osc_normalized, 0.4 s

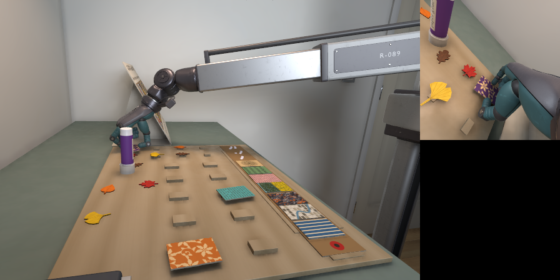R 832 -368 872, 1 1 -100, 100 8 1, 16, tips 17 22 104, 17 74 105, 7 33 76, -8 30 69, -17 31 61. Base. Camera 880 365 1100, -37 -89 -26, -93 36 5

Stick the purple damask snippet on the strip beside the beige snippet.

[-0.188, 0.091, 0.119, 0.000, -0.004, 0.224, 0.97, 0.000, 0.000, 0.000, 0.000, 0.000, 0.000, 0.000, 0.000, 0.000, 0.000, 0.000, 0.000, 0.000, 0.000, 0.000, 0.000, 0.000, 0.000]
